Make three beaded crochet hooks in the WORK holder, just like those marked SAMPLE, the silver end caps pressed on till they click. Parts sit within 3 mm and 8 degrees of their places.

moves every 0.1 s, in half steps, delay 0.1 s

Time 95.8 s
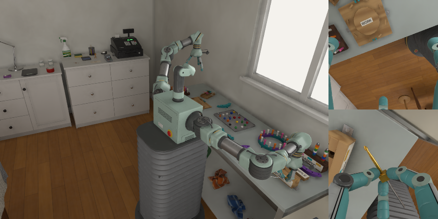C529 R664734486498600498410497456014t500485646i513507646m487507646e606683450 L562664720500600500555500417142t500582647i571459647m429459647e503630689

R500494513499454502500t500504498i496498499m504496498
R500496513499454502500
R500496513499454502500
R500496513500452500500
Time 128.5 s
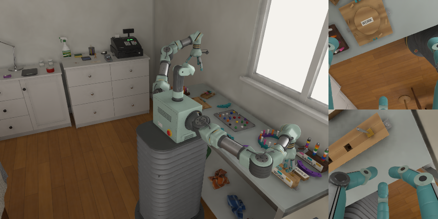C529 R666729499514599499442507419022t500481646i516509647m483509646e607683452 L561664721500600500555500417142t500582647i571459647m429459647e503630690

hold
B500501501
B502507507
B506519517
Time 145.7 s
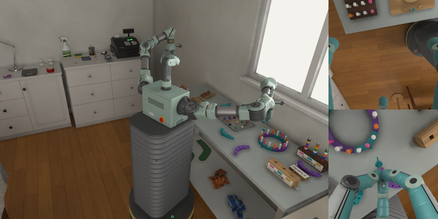C529 R668706577509598484432494427000t500492647i506501645m492504646e625663526 L516664759500600499570499429142t500582647i571459647m429459647e464629717

B478446450
B481451455
B485459462
B489470472
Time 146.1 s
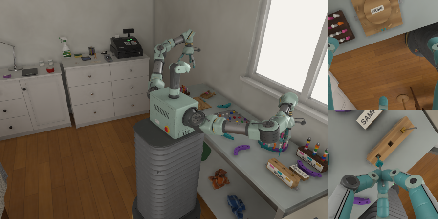C529 R672706523507598483422495438000t500492647i506501645m492504646e622663478 L552664727500600500558500418142t500582647i571459647m429459647e497630694

B494483484
hold
hold
hold
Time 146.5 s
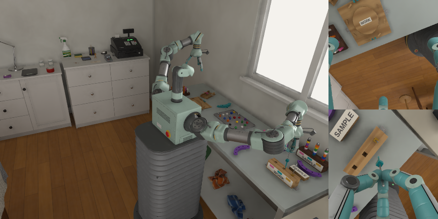C529 R672707509506598483419495442000t500492647i506501645m492504646e621663471 L561663718500600500554500416142t500582647i571459647m429459647e502630689

hold
hold
hold
hold
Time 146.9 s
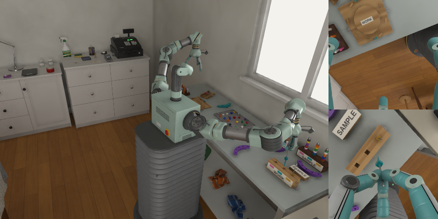C529 R672706511506598482419494442000t500492647i506501645m492504646e621663471 L560664720500600499554500416142t500582647i571459647m429459647e501630690

hold
hold
hold
hold
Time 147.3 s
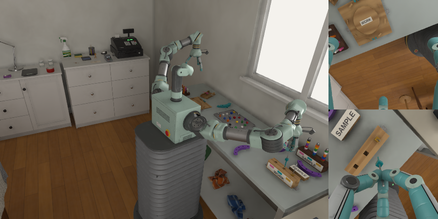C529 R672706510506598483419495442000t500492647i506501645m492504646e621663471 L561664719500600500554500416142t500582647i571459647m429459647e501630690

hold
R502504504500506500500
R507510510502510501500
R513518519502518501500
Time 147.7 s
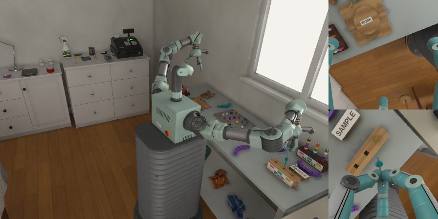C529 R672706511506598483419495442000t500492647i506501645m492504646e621663471 L560664719500600500554500416142t500582647i571459647m429459647e501630690

R520524524503524500500
R520526524503526500500
R518524523504524501500
R513518517503518500500
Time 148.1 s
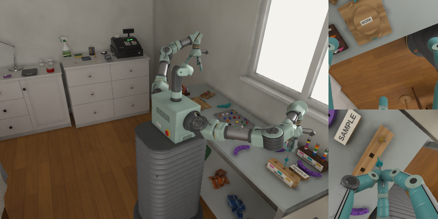C529 R676711515502599483411495455000t500492647i506501645m492504646e625665476 L561664720500600500554500416142t500582647i571459647m429459647e501630690

R508510513503512500500
R504504505
R499500502
hold
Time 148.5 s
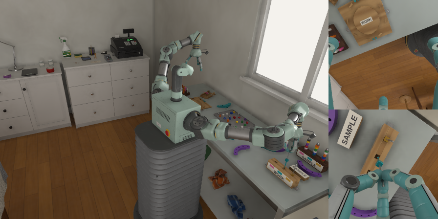C529 R677714517501599485408495461000t500492647i506501645m492504646e626665478 L560664720500600500554500416142t500582647i571459647m429459647e501630690

R497496500500500500500
hold
hold
R497508500500498500500
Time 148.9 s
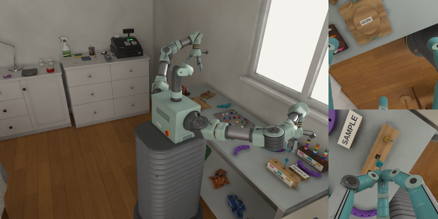C529 R677714517501599485408495461000t500492647i506501645m492504646e626665478 L560664720500600500554500416142t500582647i571459647m429459647e501630690

R497520500502496501500
R498528499
R498526499
R498516499
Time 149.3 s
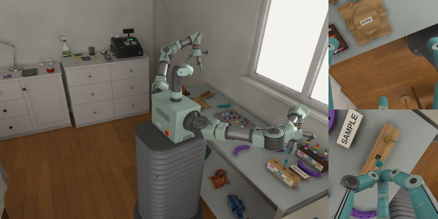C529 R678717517501599485409495460000t500492647i506501645m492504646e626667477 L560664720500600500554500416142t500582647i571459647m429459647e501630690

hold
hold
hold
R496506499500498500500
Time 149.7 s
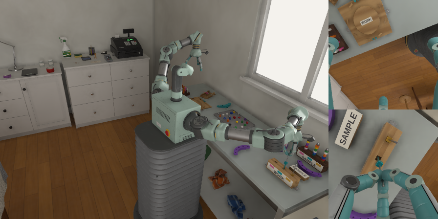C529 R678719517501599485409495460000t500492647i506501645m492504646e626668477 L560664720500600500554500416142t500582647i571459647m429459647e501630690

R496518499500496500500
R497528500500494500500
R497532500498494499500
R497528500
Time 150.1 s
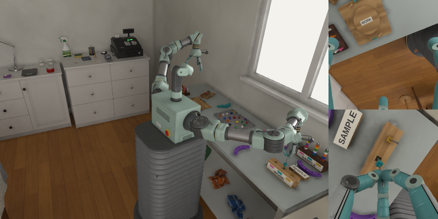C529 R677723517501599485410494457000t500492647i506501645m492504646e626670477 L560664720500600500554500416142t500582647i571459647m429459647e501630690

R498520499500496500500
R498510499
hold
hold
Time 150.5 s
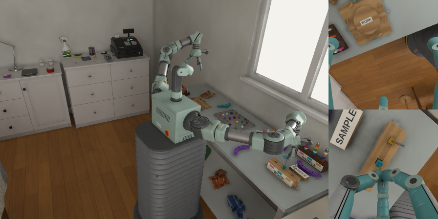C529 R678727517501599485411494455000t500492647i506501645m492504646e627672476 L560664720500600500554500416142t500582647i571459647m429459647e501630690

hold
R497504500501496498500
R497512500501492498500
R496516499
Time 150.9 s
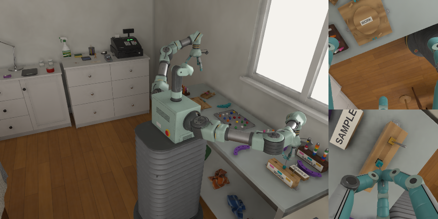C529 R678727517502599485411495454000t500492647i506501645m492504646e626672476 L560664720500600500554500416142t500582647i571459647m429459647e501630690

R497516500500496500500
hold
hold
hold
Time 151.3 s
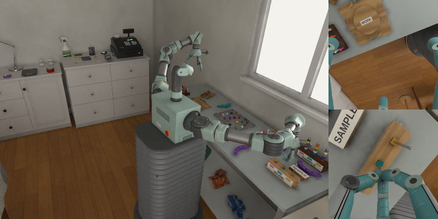C529 R678730517502599486412495452000t500492647i506501645m492504646e626673476 L560664720500600500554500416142t500582647i571459647m429459647e501630690

hold
hold
hold
R498500496
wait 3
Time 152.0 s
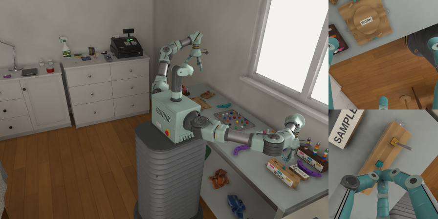C529 R678730517502599486412495452000t500492647i506501645m492504646e626673476 L560664720500600500554500416142t500582647i571459647m429459647e501630690

Rt500501499i499502500m503495498
Rt500499500i500501500m501498499
Rt500499500i501501500m499500500
Rt500498500i502501500m498501500
Rt500497500i503502500m497502500
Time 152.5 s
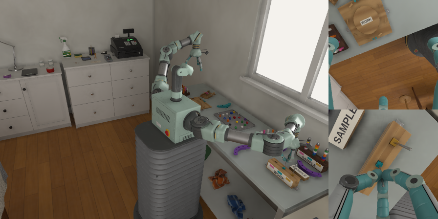C529 R678730517502599486412495452002t500490647i507502646m491504646e626673475 L560664720500600500554500416142t500582647i571459647m429459647e501630690

R497494500t500496500i504502500m496502500
R497478500t500491499i508505500m493505500
R496458499t500493500i507505501
R490434490t500496500m497503500
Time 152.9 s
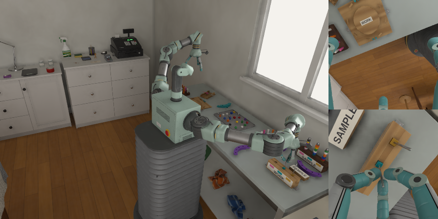C529 R678730517502599485412495452012t500485647i511505645m487507646e626673475 L561664720500600500554500416142t500582647i571459647m429459647e501630690

R482422480500496500500t500499500i503503501
R471444462504484501500
R461482445509470504500
R450520426513460507500
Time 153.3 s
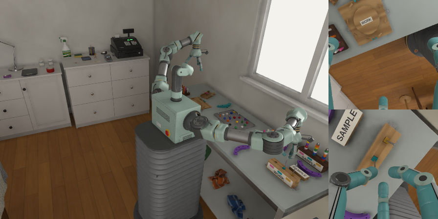C529 R675719514503599486414495449022t500481647i516509646m484509646e624669473 L560664720500600500554500416142t500582647i571459647m429459647e501630690

R444540417514458505500
R441548418514460505500
R445546423512462504500
R455534440509470504500
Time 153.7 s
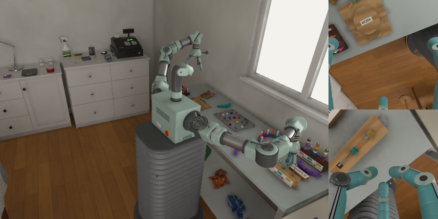C529 R666724501502600495429498430022t500481647i517509647m484510646e612677458 L560664719500600500554500416142t500582647i571459647m429459647e501630690

R469524458506478502500
R482512477
hold
hold
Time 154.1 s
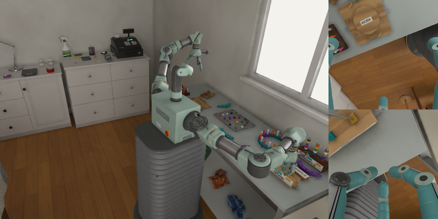C529 R660730492501600500441501420022t500481647i517509647m484510646e604683451 L560664719500600500554500416142t500582647i571459647m429459647e502630690

hold
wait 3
R496494502
hold
hold
